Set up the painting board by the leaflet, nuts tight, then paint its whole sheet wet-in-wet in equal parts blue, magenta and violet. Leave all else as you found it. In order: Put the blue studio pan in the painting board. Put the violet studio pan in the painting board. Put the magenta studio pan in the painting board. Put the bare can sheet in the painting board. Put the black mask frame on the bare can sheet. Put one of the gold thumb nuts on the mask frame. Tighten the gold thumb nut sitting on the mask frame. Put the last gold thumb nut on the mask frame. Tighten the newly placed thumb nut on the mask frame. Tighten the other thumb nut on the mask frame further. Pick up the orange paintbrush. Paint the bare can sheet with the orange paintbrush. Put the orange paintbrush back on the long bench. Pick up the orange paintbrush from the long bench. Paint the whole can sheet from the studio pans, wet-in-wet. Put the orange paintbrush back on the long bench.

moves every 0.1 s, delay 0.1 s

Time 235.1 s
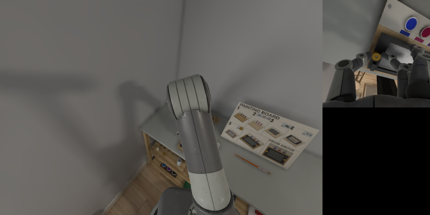C543 R546690369503600500596497472023t500476675i530596675m500522677r470608671e516547309

R500499500499475500500t500502499
R500499500499477500500
R500500501500486501500
R500500500
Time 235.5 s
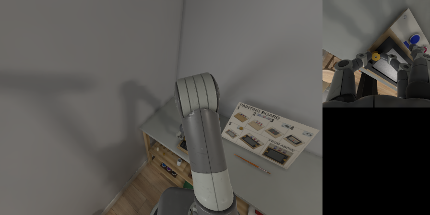C543 R545690369503600500600497507022t500476674i530596675m500521676r470608671e521545309

Rm500496499
R500500499500500500500
Rt500500501i500528482m500498500r500517486
Rt500505499i500522487m500491498r500514489
R500501500500501500500t500507498i500508495m500488496r500506495
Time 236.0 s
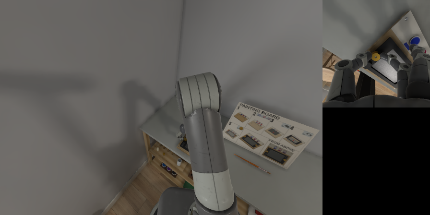C543 R545690369502600500600498509023t500475675i530610668m500521677r470613667e522545309

R500501500i500493505r500497502
R500500499500504500500t500509498m500487496r500495504
R500500499500521500500t500511496i500492505m500484494r500497502
R500501499500540500500t500508498i500492505m500488497r500499501
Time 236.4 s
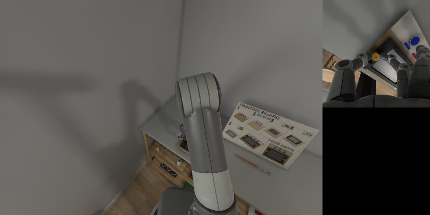C543 R545690369502600500600498501020t500477675i530610669m500520677r470609669e520546309

R500501500500550500500t500510497i500493504m500485495
R500500500500548500500t500512496i500493504m500482493r500498501
R499500499500529500500t500514495m500478491r500499501
Rt500514494i500496502m500475489r500499501
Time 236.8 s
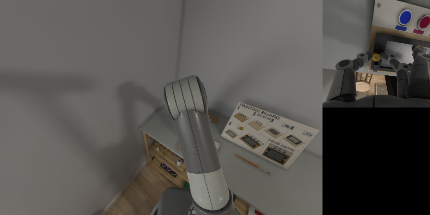C543 R546690369502600499582498442018t500478674i530602673m500520677r470608670e513548310

R497500498500501500500t500516493m500472487r500498501
Rt500517493i500498501m500471486r500499500
Rt500512495m500478490r500501499
Rt500504499i500500499m500492498r500505497
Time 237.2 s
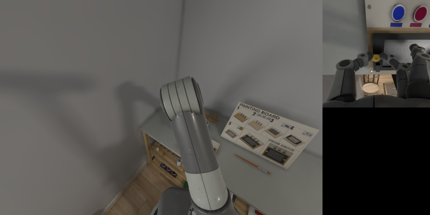C543 R546690369502600499576498435017t500479674i530598675m500519677r470603673e512549310

Rt500499500i500501499m500501500
Rt500498500m500502500
R497501498499497500500i500501500
R498500499500488500500
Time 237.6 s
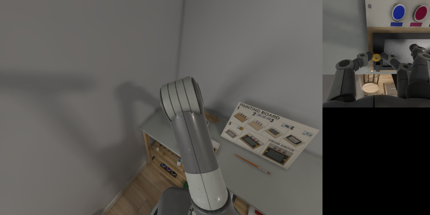C543 R546690369502600499576498435022t500477674i530598675m500523677r470607671e512549310

R500500500500479500500m500497499
R500499500500475500500
R500499500500475500500m500496499
R500500499500475500500
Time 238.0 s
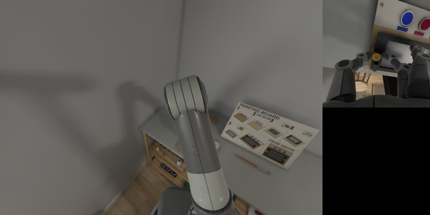C543 R545690369503600500591497458023t500476674i530599675m500523677r470608670e515547310

R500500500500475500500
R501500500499475500500m500497499
R501499500499477500500m500497499
R500499501500486500500t500502499m500497499
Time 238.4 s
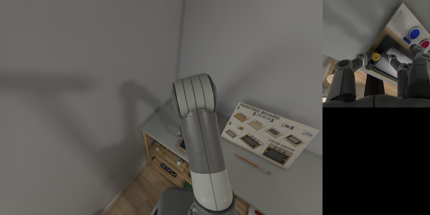C543 R546690369503600500600497496023t500476674i530599675m500522677r470608670e520546309

R500500500
hold
R500500500500500501500
Rt500503499
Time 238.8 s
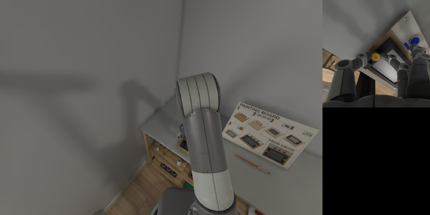C543 R546690369503600500600497508022t500476674i530599675m500521677r470608670e522545309

R500499499500500500500
hold
R500500500
Rt500501501i500526482m500497500r500517487
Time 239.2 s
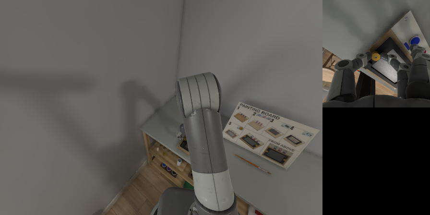C543 R546690369502600500600497509022t500476674i530599675m500521677r470608670e522545309

Rt500505499i500520487m500490497r500513490
Rt500507498i500506496m500487496r500506496
R500501499500501500500i500492505m500488496r500496503
R500501499500504500500t500508498i500492505m500488496r500493505
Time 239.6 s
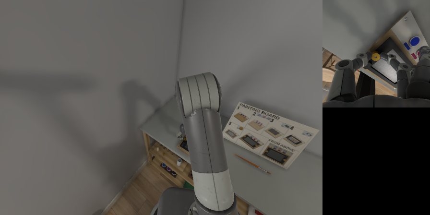C543 R545690369502600500600498508020t500476675i530614665m500520677r470617663e522545309

R500501499500522500500t500509497i500492505m500486495r500493505
R500501499500541500500t500511497i500492505m500483494r500493505
R500501500500549500500t500513495i500492505m500480492r500493505
R500500500500547500500t500515494i500492504m500476490r500495503
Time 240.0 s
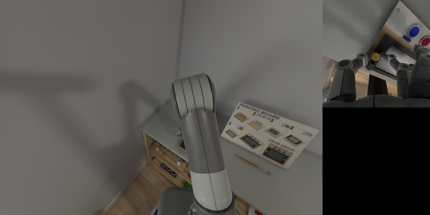C543 R546690369502600500597498476020t500477675i530605671m500520677r470610669e518546310

R499500499500529500500t500517493i500493504m500473488r500499501
R497500498500510500500t500517493i500494503m500471486
Rr500499500
Rm500472487r500499500
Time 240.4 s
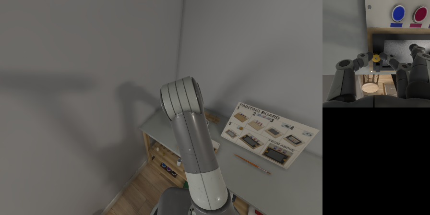C543 R546690369502600499576498436016t500479674i530597676m500518676r470607671e512549310

Rt500512496m500478491r500501499
Rt500504499i500501500m500492498r500502499
Rt500499500m500501500r500501500
Rt500498500m500501500
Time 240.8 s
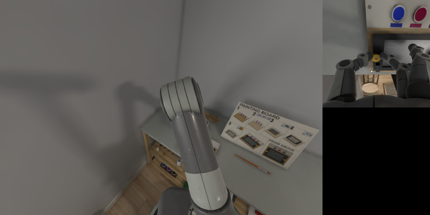C543 R546690369502600499577498436017t500479674i530596676m500519677r470607671e512549310

R497501497500498500500
R498500498500488500500
R499500500500479500500
R499500500500475501500
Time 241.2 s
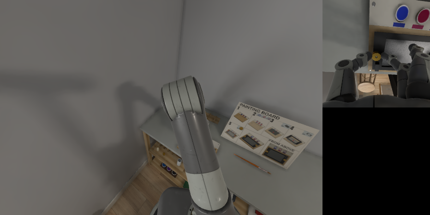C543 R546690369503600499584497445023t500476674i530596676m500523678r470607671e513548310

R500499500500474500500t500501499m500496498
R500499500500474500500
R500499500499475500500t500502499m500496498
R501500500500475500500t500502499
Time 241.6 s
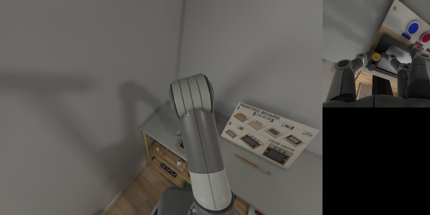C543 R546690369503600500598498482022t500476674i530596676m500522677r470607671e518546309

R500500501500477500500m500496499
R500499500500486500500t500503499
Rt500499501i500528481m500499500r500518486
Rt500501500i500523486m500496499r500515489
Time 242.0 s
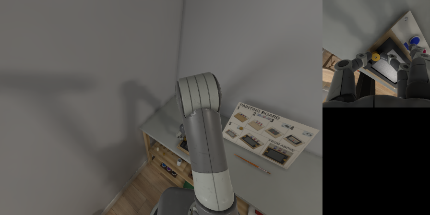C543 R546690369503600501600497509022t500476674i530601674m500521677r470610669e522545309

Rt500502500i500508495m500495499r500507495
Rt500505499m500493498r500496503
R500501500t500511497i500494504m500483494
Rt500518493i500493504m500473488r500495504
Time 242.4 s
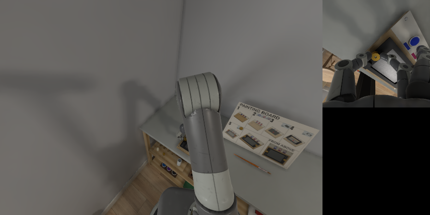C543 R546690369503600501600497508021t500476675i530611668m500520677r470616664e522545309

Rt500518493i500492505m500473488r500494504
R500501499500504500500t500520492i500492505m500472487r500494504
R500500499500522500500t500519493i500492505
R500500499500541500500i500494503r500494503
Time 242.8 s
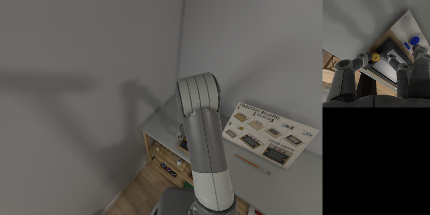C543 R546690369503600500600497494018t500477674i530602673m500519676r470609669e520546309

R500501499500550500500r500494503
R500500499500548500500i500497501m500471487r500494504
R499501499500530500500i500497501r500493504
R497500497500511500500
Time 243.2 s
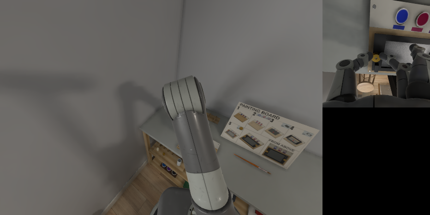C543 R546690369502600499579497439015t500479674i530597675m500518676r470603673e513548310

Ri500498501r500498501
Rr500499500
Rt500512495m500479491
Rt500504499m500493498
Rt500499500i500501500m500501500
R496500497500499501500t500498500m500502500
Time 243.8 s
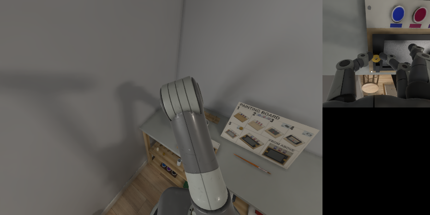C543 R546690369503600499577498436016t500479674i530595676m500518676r470598675e512549310

R496501497500497501500
R498500499500489500500m500498499
R499500500500480500500
R499500500500476500500m500496499
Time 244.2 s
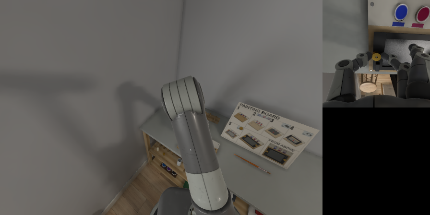C543 R546690369502600500584498446023t500477674i530596676m500523677r470598675e515548310

R500499500499475500500m500495499
R501499500499475500500m500495498
R500500501500475500500m500495498
R500500500500475500500t500502499
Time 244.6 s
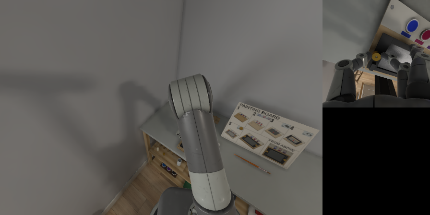C543 R546690369503600499597497476022t500476675i530596676m500522677r470598675e518546310

R500499500500477500500
R500499500500486500500m500495499
Rt500503499
hold
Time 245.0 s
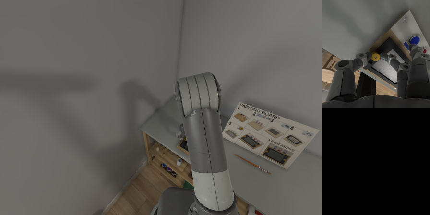C543 R546690369503600500600497508022t500476674i530596676m500521676r470598675e522545309

hold
R500500500i500526483m500493498r500524484
R500501500t500507498i500518489m500488496r500516490
Ri500505497r500504498
R500500499500504500500t500508498i500492505r500492505
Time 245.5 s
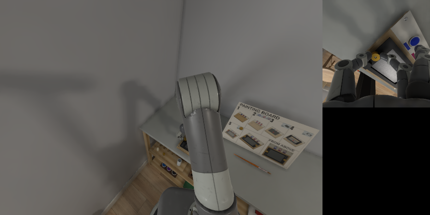C543 R546690369503600500600497508021t500476674i530613666m500520676r470613666e522545309

R500500499500522500500
R500501499500541500500i500492505m500488496r500492505
R499501499501549500500t500510497i500492504m500485495r500492505
R499500500501547500500t500512496m500482493r500492504
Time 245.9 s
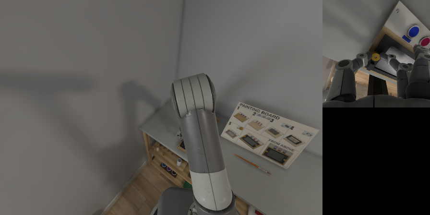C543 R546690369503600499597497476020t500476675i530605671m500519676r470605671e518547310

R499500499500529500500t500513495i500495502m500478491
R497500498500510500500t500513495i500496502m500475489r500497501
Rt500515494m500473487r500497501
Rt500516494i500497501m500471487
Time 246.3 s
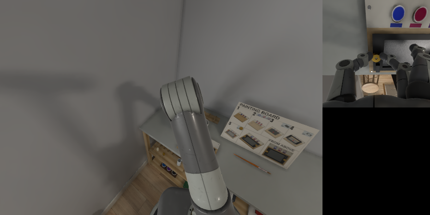C543 R546690369503600500576498435016t500479674i530597675m500519676r470597675e512549310

Rt500512496i500499500m500478491
Rt500504499i500501500m500492498r500501500
Rt500499500i500502499m500501500
R496500497499499501500t500498500m500501500
R497501497499497501500
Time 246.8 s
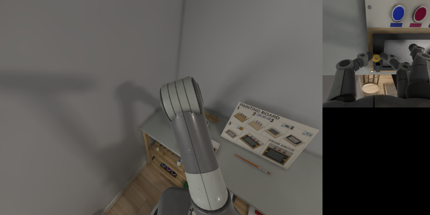C543 R546690369503600500576498435020t500478674i530596676m500521677r470597676e512549310

R499500499500488500500
R499499499500479500500m500497499
R499499499500475500500
R500499499500474500500t500501499m500496498
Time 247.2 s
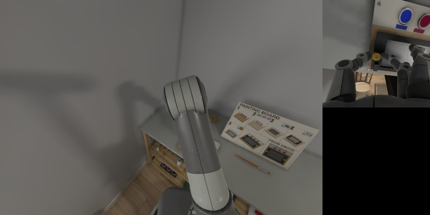C543 R545690369503600500591498458023t500476675i530596675m500523677r470597676e516547309

R501499499500475500500m500496498
R501499499500475500500t500502499m500496498
R501499499500475500500m500496499
R500499499499477500500t500503499m500496499
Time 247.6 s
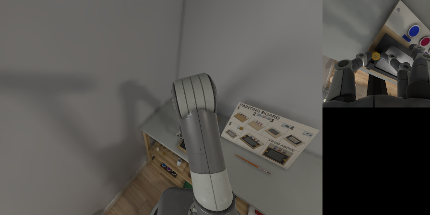C543 R546690368503600501600497491022t500476674i530596675m500521676r470597676e519545309

R500499499499486500500
Rt500504499
hold
hold
R501500500500500501500t500505499i500526484m500491498r500525484
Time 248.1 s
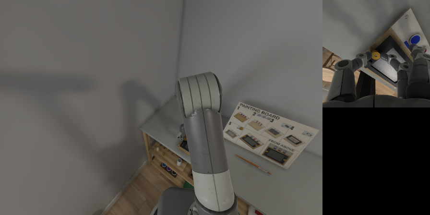C543 R546690368503600500600497508022t500475674i530596675m500521676r470597676e522545308

Rt500512496i500520489m500480493r500519488
Rt500519493i500507496m500471487r500507495
R500500500500504501500i500496503r500492505
R500500500500522500500t500521492i500494504r500492505
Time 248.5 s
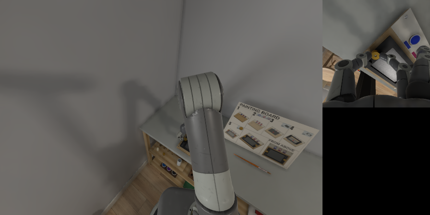C543 R546690368501600500600499506019t500476675i530612668m500519676r470610668e523545309

R500500500501540500500i500493504m500472487r500493504
R500500500501548500500i500494504r500492505
R500500499500547500500t500517494i500493504m500475490r500492504
R501500500500530500500t500518493i500494503m500473488r500493504
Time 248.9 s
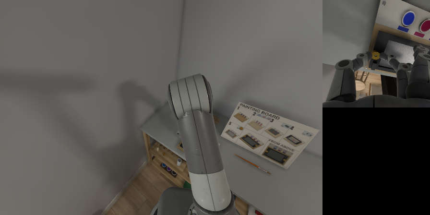C543 R546690368501600500582499443019t500477675i530605672m500519677r470601673e515547309

Rt500519492i500496502m500471486r500494503
Rt500518493i500496502
Ri500496502
R498501497499503500500
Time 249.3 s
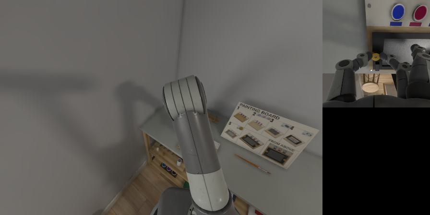C543 R546690368501600500577499436018t500477675i530599675m500519677r470595676e514548309

R498501497500522500500
R498501497500541500500
R496501497499549500500i500498500
R498501499500548500500
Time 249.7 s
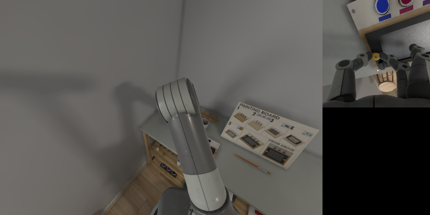C543 R546690368501600500535499406019t500477675i530596676m500519677r470595676e507551310

R499501499500530500500
hold
hold
hold
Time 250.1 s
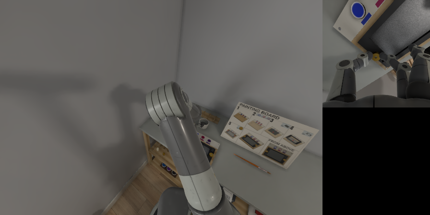C543 R546689368501600500510500400017t500478674i530595676m500519677r470595676e503553310

Rt500509497m500485494
Rt500499500m500499500
Rt500498500m500501500
R496500500t500497500m500502500
R497497500500500500500t500497500m500502500
R499492500m500501499
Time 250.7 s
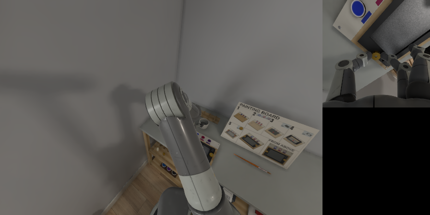C543 R546689368501600499509499400023t500476675i530595676m500522677r470595676e503553310

R500481499
R500472500t500499500i500508496m500502500r500508496
R500469500t500498501i500516492m500503501r500517491
R500473500t500497501i500517491m500504501r500517490
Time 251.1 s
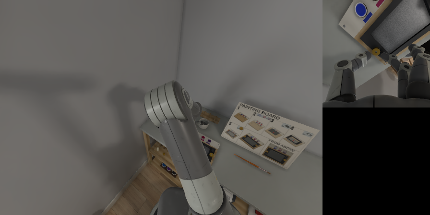C543 R546682368501600500509500400026t500474675i530597675m500523677r470596676e503549305

R500481500i500519487r500516489
R500489500i500514489r500514489
R500495500i500510492r500511491
Rt500499500i500506495r500507494
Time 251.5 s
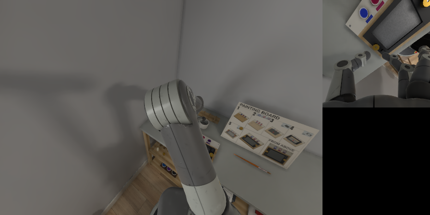C543 R546673368501600500509500400032t500472675i530619662m500527678r470617663e504545300

Rr500504497
hold
Rt500499501m500501501
Rt500490504m500510503
Rt500470507m500530506
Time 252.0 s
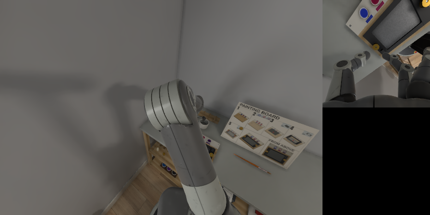C543 R545672368501600500509499400037t500469677i530624657m500529679r470625657e504545299

Rt500450503m500549502
Rt500447497m500550497
Rt500464495m500536495
hold
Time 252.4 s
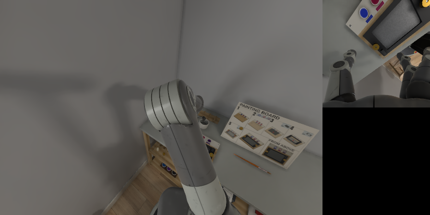C543 R545672368501600500509499400144t500417679i530624657m500584680r470625657e504545299

Rt500489496m500507498
hold
Rt500500498m500496499
R503500499500501500500t500511499m500488499
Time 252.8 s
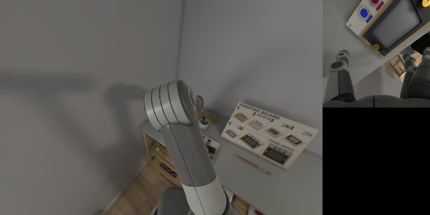C543 R545672368501600500509499400152t500408676i530624657m500590678r470625657e504545299

R506500498m500489500
R510500496500502500500t500510500m500489500
R514499494499503500500t500508500m500488500
R520499492499504500500t500507500m500489500
